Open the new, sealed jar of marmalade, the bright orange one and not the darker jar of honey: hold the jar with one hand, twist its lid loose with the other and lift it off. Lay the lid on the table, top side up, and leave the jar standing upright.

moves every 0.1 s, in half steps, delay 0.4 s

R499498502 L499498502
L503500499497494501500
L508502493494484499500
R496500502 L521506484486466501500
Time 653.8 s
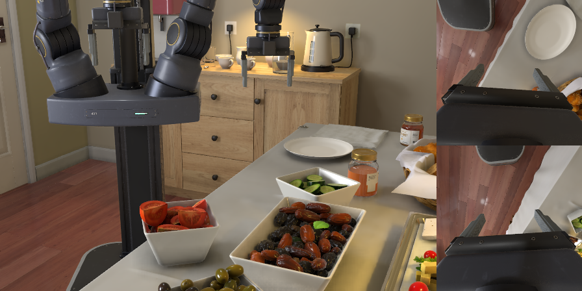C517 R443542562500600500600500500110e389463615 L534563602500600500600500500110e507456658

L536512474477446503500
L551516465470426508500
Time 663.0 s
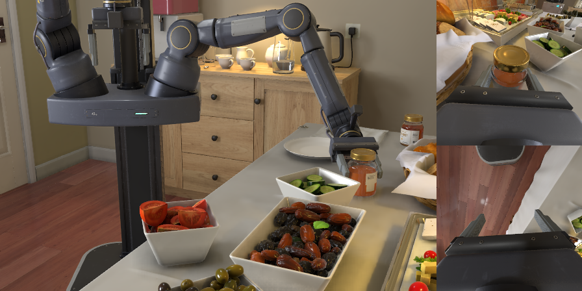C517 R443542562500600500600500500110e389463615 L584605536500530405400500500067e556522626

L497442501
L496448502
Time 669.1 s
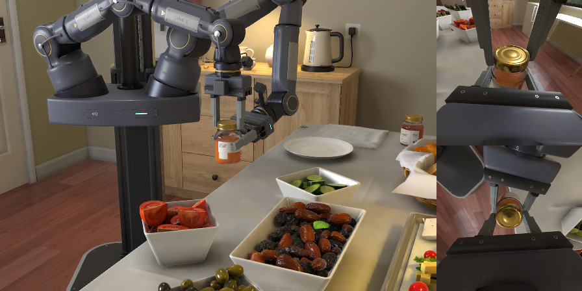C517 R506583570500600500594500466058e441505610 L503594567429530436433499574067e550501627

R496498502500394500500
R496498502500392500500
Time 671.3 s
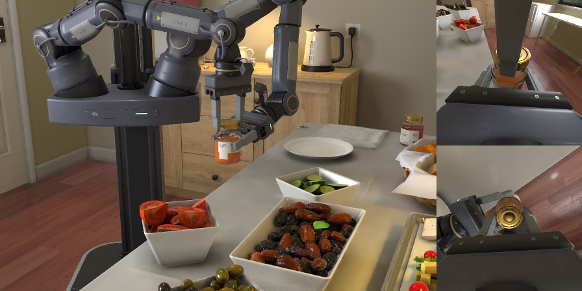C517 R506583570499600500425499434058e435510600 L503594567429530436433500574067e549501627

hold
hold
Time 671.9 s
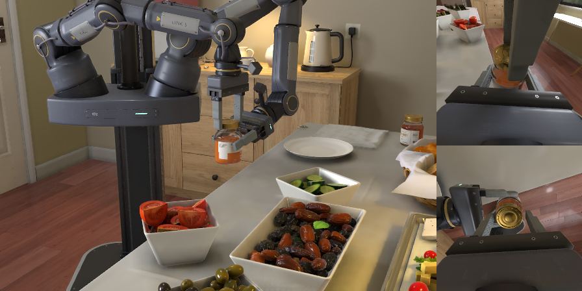C517 R506583570499600500436500423071e435510600 L503594567429530436433500574067e549501627

R545496462481500477500 L544498463
R547496463480500475500 L545496462
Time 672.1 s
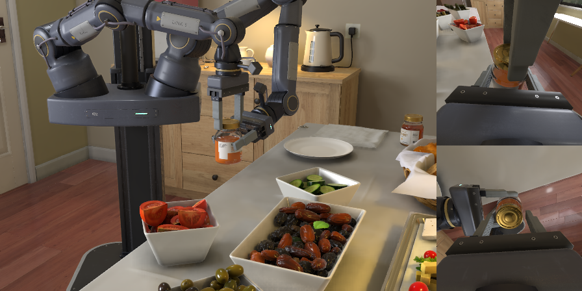C517 R507583569501600499436500423071e435510600 L504594567429530436433499574067e549501626

R543496465481500477500 L542496464
R532496472485500482500 L532496472
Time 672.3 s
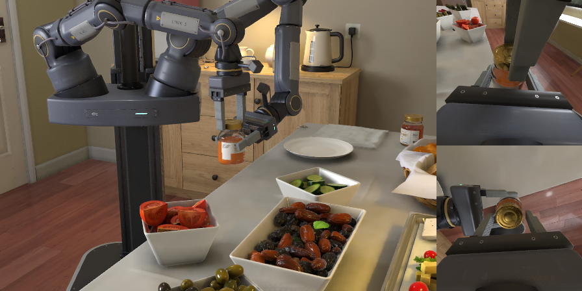C517 R510582566507600494436500423071e435510600 L508594564429530436433499574067e549502625

R521496484489500487500 L519496483
L507496495
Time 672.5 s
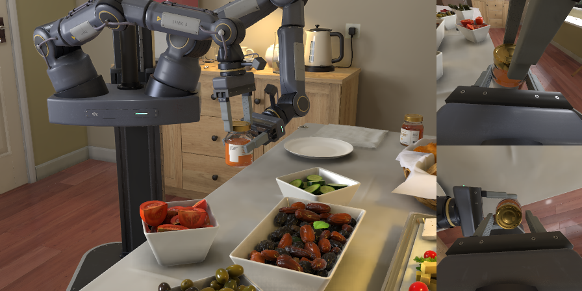C517 R515582562515598487436500423071e436511600 L513594560429530436433499574067e549503624

hold
R497498501 L499496502
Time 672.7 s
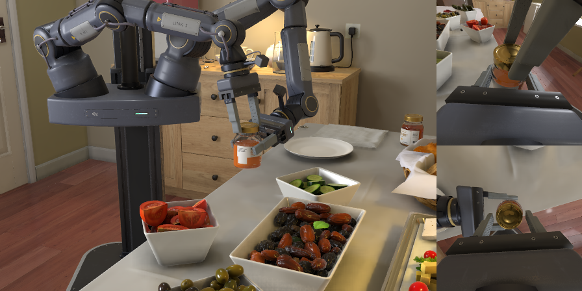C517 R520582558522596481436500423071e436512601 L517594556429530436433499575067e549504622

R497498501500500500484
hold
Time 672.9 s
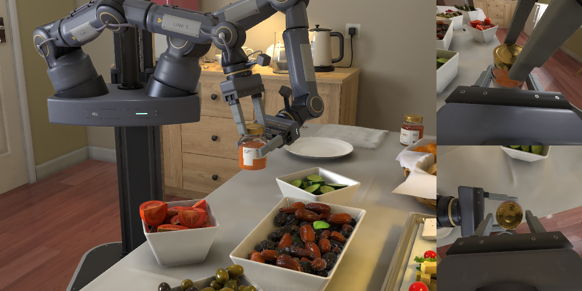C517 R522582557526594478436500423071e436511600 L519594554429530436433499574067e549504622

R498498503
hold
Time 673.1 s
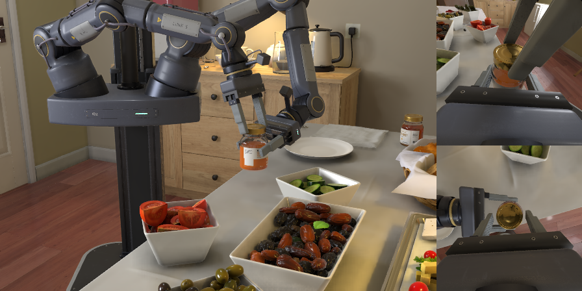C517 R522582557526594478436500423071e436511600 L519594554429530436433500574067e549504622

hold
hold
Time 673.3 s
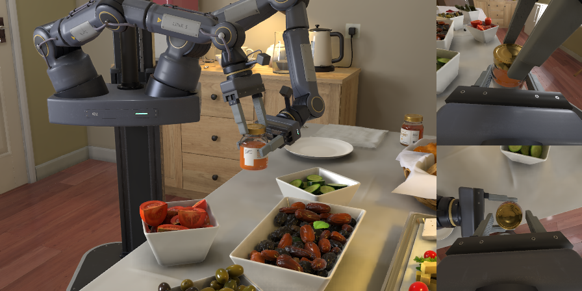C517 R522582557526594478436500423071e436511600 L519594554429530436433500574067e549504622

R496494502500500500496
R496490502
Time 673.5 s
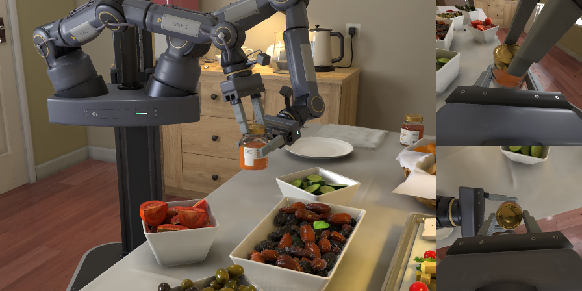C517 R522582557526594478436500423059e436511600 L519594554429530436433500574067e549504622

R498478503
R498464503
R498458503
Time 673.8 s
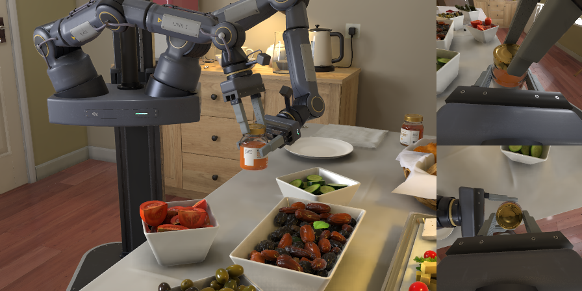C517 R522582557526594478436500423058e436511600 L519594554429530436433500574067e549504622

R496462502
R497472501
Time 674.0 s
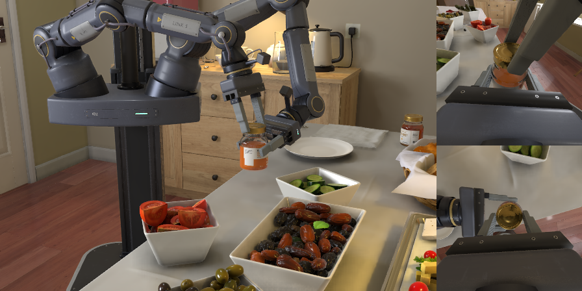C517 R522581557526594478436500423058e436510601 L519594554429530436433500574067e549504622

hold
hold
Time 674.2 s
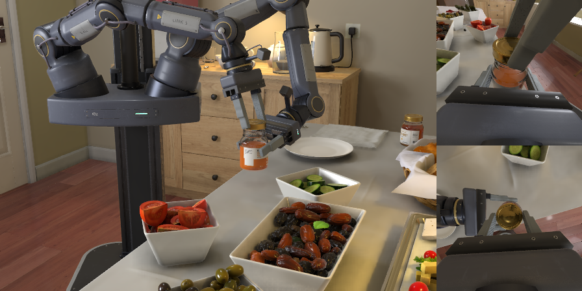C517 R522577557526594478436500423058e435509601 L519594554429530436433500574067e549504622

hold
hold
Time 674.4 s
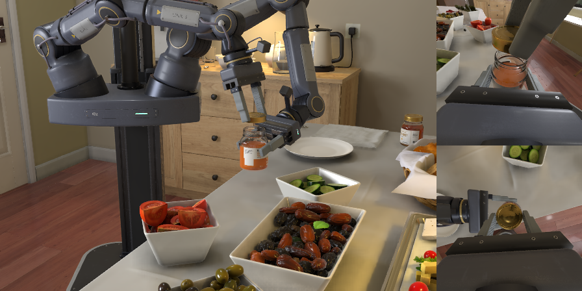C517 R522573557526594478436500423058e435508602 L519594554429530436433500574067e549504622

hold
hold
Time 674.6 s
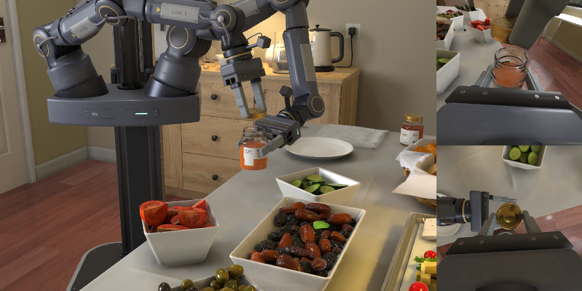C517 R522572557526594478436500423058e435508602 L519594554429530436433500574067e549504622

R494496506
hold
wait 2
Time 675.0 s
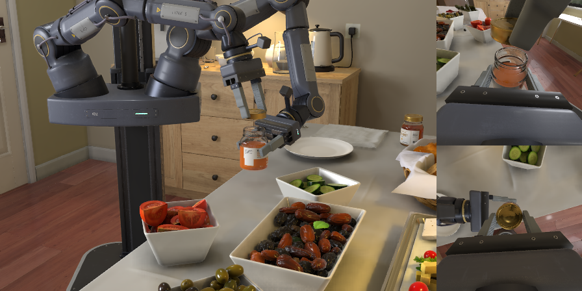C517 R522572557526594478436500423058e435508602 L519594554429530436433500574067e549504622

R495498501 L507496500499498502500
R491498499 L521496496499492502500
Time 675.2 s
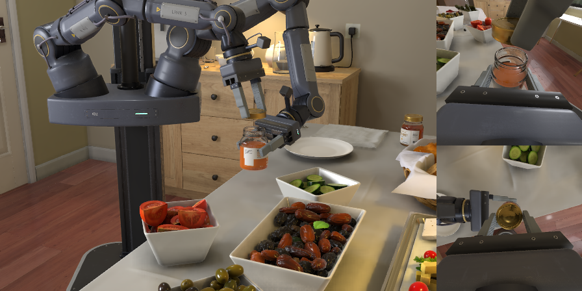C517 R522572557526594478436500423058e435507602 L519594554429530436433500574067e549504622

R486500496 L544496488498484499500
R481504496e486498488 L564496481498476499500
R479510492500502500500e484502484 L580496477500470500500
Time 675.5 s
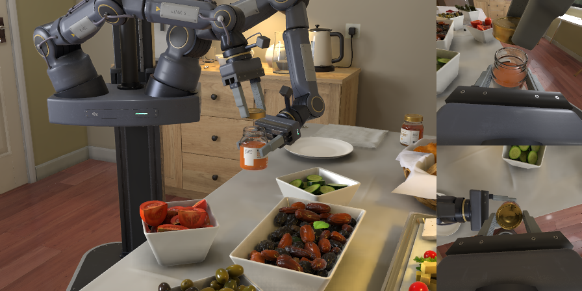C517 R522572557526594478436500423058e435507601 L519594554429530436433500574067e549505622

R477520491 L591496474500466500500
R480530491500502500500 L597496473500466500500
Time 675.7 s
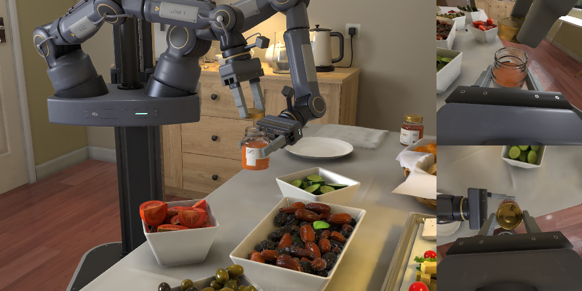C517 R521572557526594478436500423058e434506601 L522594553431529433430499572067e550505623

R484540488 L598498474500464500500
R488550489500502500500 L599496472500464500500
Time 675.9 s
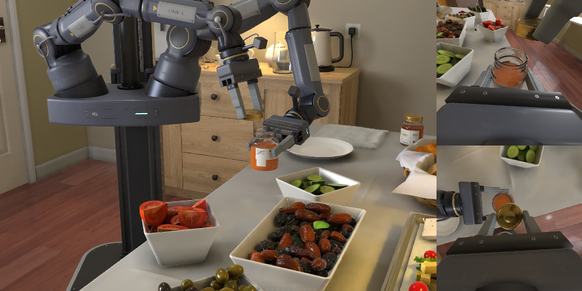C517 R519573556526594478436500424058e432506599 L530594551438529427424500565067e551506625

R492558491 L600496475500464500500
R494564490498504499500 L600498475498464499500
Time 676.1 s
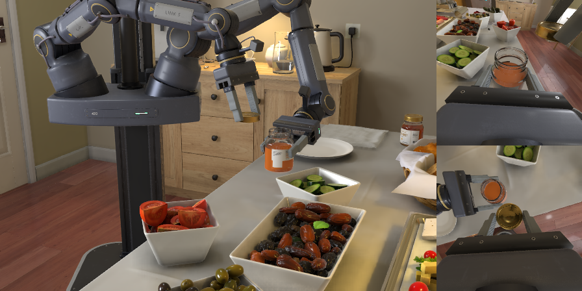C517 R517576555526594478435500424058e430506597 L540594548447529420416500555067e552507626

R498570492 L596502477498464499500
R500576493500504500500 L586508478500468500500
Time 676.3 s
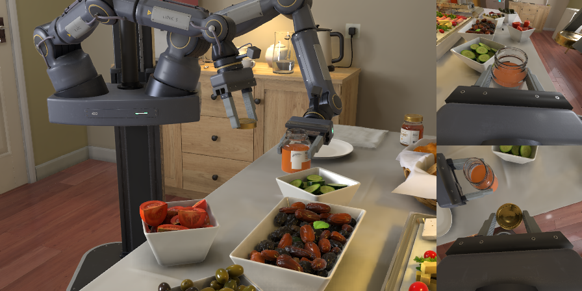C517 R516580553525594478435500424058e430508596 L550594545458530414410499544067e553508627

R501582494 L576516481500470500500
R503578495498504499500 L559524486500474500500
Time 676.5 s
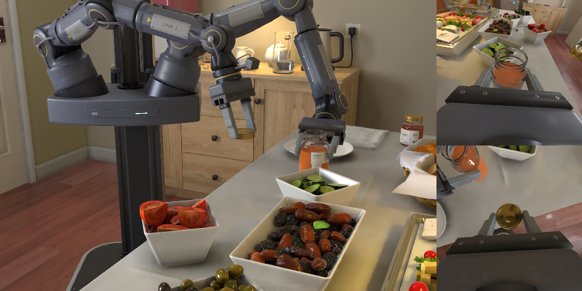C517 R515587552525594478434500425058e431512595 L561594542469530410405499532067e554510628

R502568497 L543528493500480500500
R500554500 L527530497498486499500
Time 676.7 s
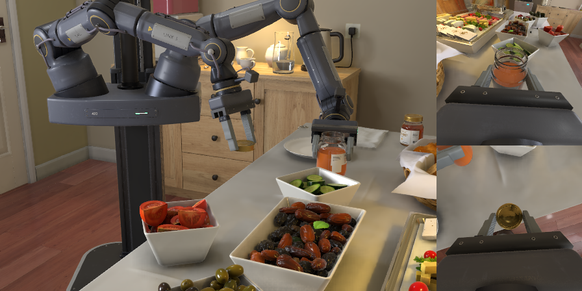C517 R515595551525594477433500426058e432517595 L571595540481529406402500520067e555512628

R499542502500502500500 L513528498498490499500
R499528502 L504518500
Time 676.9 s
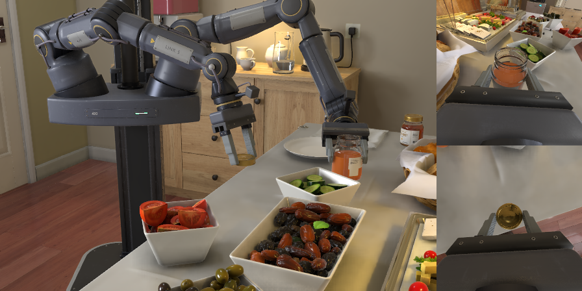C517 R516604550524594477432500427058e434524595 L579597537491530405400499510067e556516628

R498516503500500500521 L500508500500498500525
R496504502 L497502501
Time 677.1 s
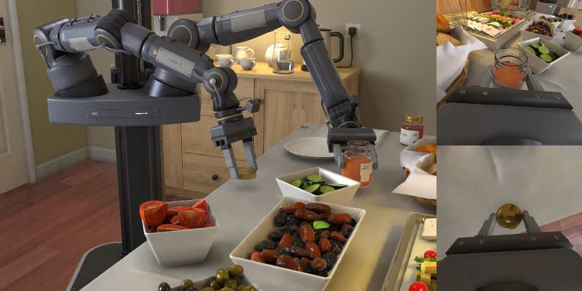C517 R516611549525594476431500427058e436528596 L583601537497530405400499503067e556519628

R495504504500500500500 L497500501
hold
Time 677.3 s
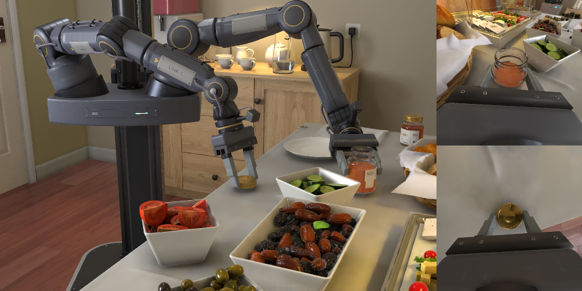C517 R516615549524594476431500428058e437531596 L584604536500529404400499500067e557522627

hold
hold
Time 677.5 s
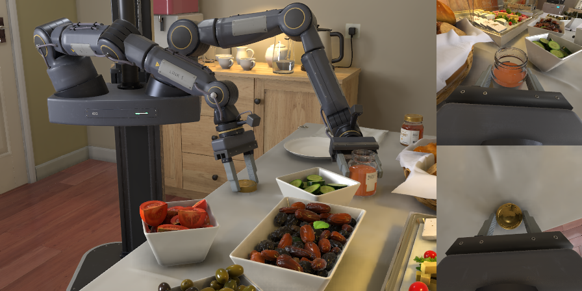C517 R516616549525594476431500428058e437532596 L585605536500529404400499500070e557522627

R500502507500500500504 L497498505
R497490510 L498494515
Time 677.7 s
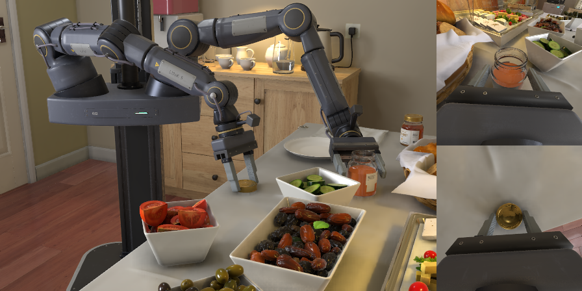C517 R516616549525594476431500428062e436531596 L584605536500529404400499500092e557523627

R493472512500500500512 L499486530
R485438514 L499474557
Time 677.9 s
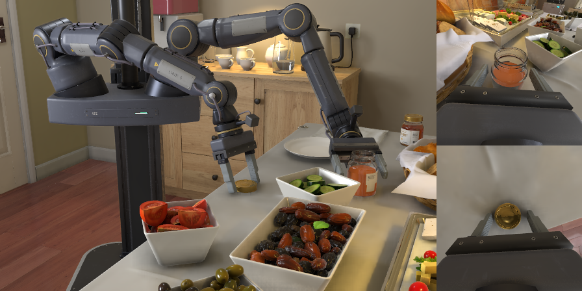C517 R516616549525594476431500428079e436531596 L584605536500529404400499500092e557523627

R475410520500500500512 L497462581500502500514
R470398524 L497450589
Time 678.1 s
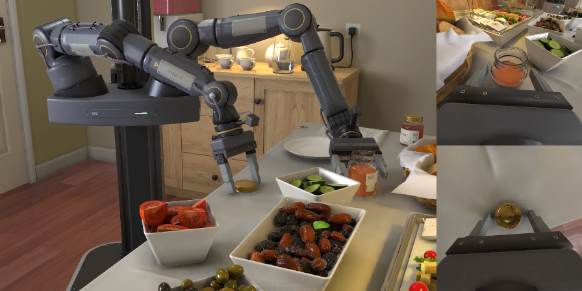C517 R516616549525594476431500428083e436531596 L584605537500529404400499500092e557522628

R470402524500500500503 L499448582500500500518
R476426518 L498456559
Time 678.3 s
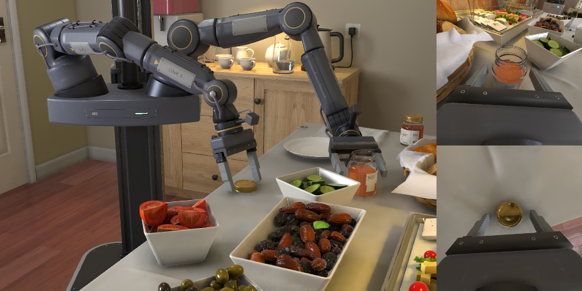C517 R515613550525594476431500428095e434524595 L584604540500529404400499500092e557519631

R484456512 L497470533
R492480507 L498484515
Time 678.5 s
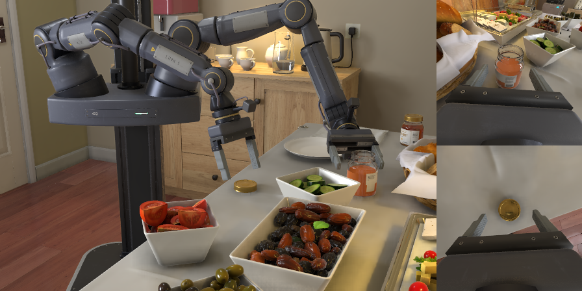C517 R513603552525594476431500428107e430514594 L584600549500529404400500500092e557513636

hold
hold
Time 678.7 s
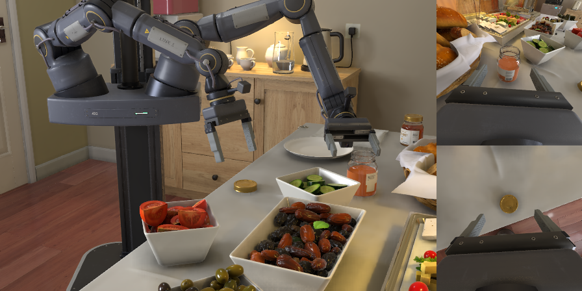C517 R510593555525594476431500428110e427506595 L585594558500529404400500500110e557507640

hold
hold
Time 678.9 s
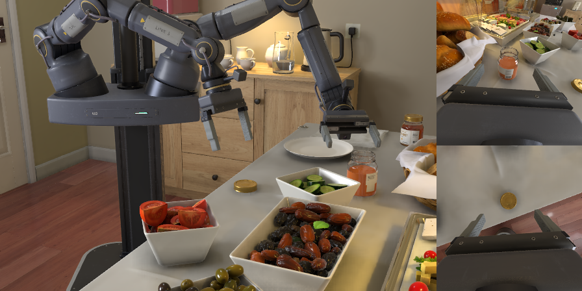C517 R509589555525594476431500428110e426504595 L584592560500530404400499500110e556505641

R499496502
hold
